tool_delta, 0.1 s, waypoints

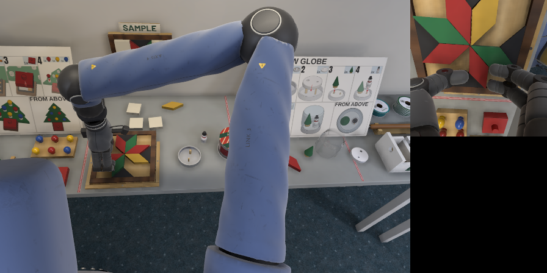R -260 829 507, 0 100 0, 9 0 -100, 32, tips 0 -28 158, 15 26 160, -15 26 160. Base. Camera 859, 6 80 59, 100 -7 0

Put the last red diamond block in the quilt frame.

R501500493500500500499t500500500i500500500m500500500 B500500500
